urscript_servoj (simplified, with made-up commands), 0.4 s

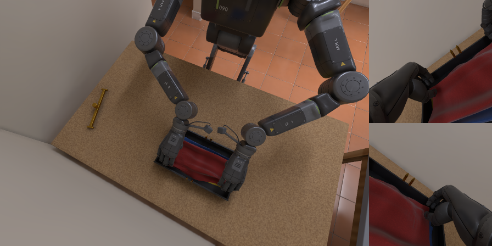R joints 70 7 -88 64 12 -58 82, 666 16 43, 37 0 -93, 93 0 37, 15, tips 15 32 124, 21 62 125, 4 62 125, -13 61 122, -28 63 109. L joints 71 43 -91 84 15 -42 79, 650 232 45, 37 0 -93, -93 1 -37, 18, tips 15 -31 125, 21 -63 125, 4 -63 126, -13 -63 122, -28 -64 109. Torso joints 308. Base. Camera 734 130 759, -31 -18 -93, -44 90 -3
right: servoj([1.2193, 0.1174, -1.5356, 1.1108, 0.2010, -1.0108, 1.4266])
right: rq_move(214)
right: set_thumb([0.015, 0.032, 0.124])
right: set_index([0.021, 0.062, 0.125])
right: set_middle([0.004, 0.062, 0.125])
right: set_ring([-0.013, 0.061, 0.122])
right: set_little([-0.028, 0.063, 0.109])
left: servoj([1.2369, 0.7505, -1.5832, 1.4719, 0.2534, -0.7309, 1.3847])
left: rq_move(208)
left: set_thumb([0.015, -0.031, 0.125])
left: set_index([0.021, -0.063, 0.125])
left: set_middle([0.004, -0.063, 0.126])
left: set_ring([-0.013, -0.063, 0.122])
left: set_little([-0.028, -0.064, 0.109])
set_torso([0.308])
set_base([0.000, 0.000, 0.0000])

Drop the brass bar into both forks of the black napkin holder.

right: servoj([1.3103, 0.1235, -1.4773, 1.1319, 0.4163, -1.0847, 1.2643])
right: rq_move(184)
right: set_thumb([0.015, 0.025, 0.124])
right: set_index([0.021, 0.069, 0.125])
right: set_middle([0.004, 0.069, 0.125])
right: set_ring([-0.013, 0.069, 0.122])
right: set_little([-0.028, 0.072, 0.109])
left: servoj([1.3893, 0.7624, -1.6254, 1.4923, 0.5657, -0.7910, 1.1934])
left: rq_move(183)
left: set_thumb([0.015, -0.025, 0.124])
left: set_index([0.021, -0.069, 0.125])
left: set_middle([0.004, -0.069, 0.125])
left: set_ring([-0.013, -0.069, 0.122])
left: set_little([-0.027, -0.071, 0.109])
set_base([0.000, 0.000, -0.0001])
